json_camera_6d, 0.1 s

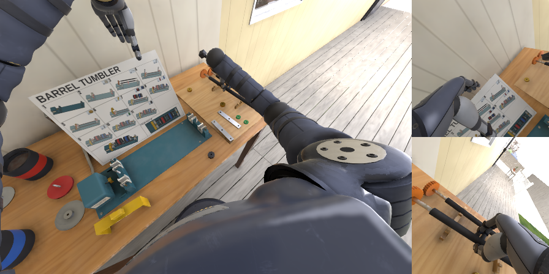R 107 -260 727, 0 52 85, 76 -56 34, 11, tips 15 33 124, 23 60 126, 5 60 125, -10 41 57, -22 40 52. L -215 -274 413, 0 52 85, 43 77 -47, 96, tips 15 12 123, 21 -106 124, 4 -106 125, -13 -107 122, -28 -104 102. Base. Camera 1387, 0 -52 -85
{"right": {"position": [0.107, -0.260, 0.727], "rotation": [-0.653, -0.644, 0.398, 0.757, -0.557, 0.341], "gripper": 0.011, "thumb": [0.015, 0.033, 0.124], "index": [0.023, 0.060, 0.126], "middle": [0.005, 0.060, 0.125], "ring": [-0.010, 0.041, 0.057], "little": [-0.022, 0.040, 0.052]}, "left": {"position": [-0.215, -0.274, 0.413], "rotation": [0.903, -0.365, 0.224, 0.429, 0.769, -0.474], "gripper": 0.096, "thumb": [0.015, 0.012, 0.123], "index": [0.021, -0.106, 0.124], "middle": [0.004, -0.106, 0.125], "ring": [-0.013, -0.107, 0.122], "little": [-0.028, -0.104, 0.102]}, "base": [0.000, 0.000, 0.000]}

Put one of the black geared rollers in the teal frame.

{"right": {"position": [0.120, -0.251, 0.681], "rotation": [-0.686, -0.626, 0.372, 0.728, -0.584, 0.359], "gripper": 0.001, "thumb": [0.018, 0.057, 0.114], "index": [0.021, 0.044, 0.120], "middle": [0.005, 0.049, 0.119], "ring": [-0.010, 0.041, 0.057], "little": [-0.021, 0.040, 0.052]}, "left": {"position": [-0.215, -0.273, 0.411], "rotation": [0.903, -0.365, 0.224, 0.429, 0.770, -0.473], "gripper": 0.096, "thumb": [0.015, 0.012, 0.123], "index": [0.021, -0.106, 0.124], "middle": [0.004, -0.106, 0.125], "ring": [-0.013, -0.107, 0.122], "little": [-0.028, -0.104, 0.102]}, "base": [0.000, 0.000, 0.000]}
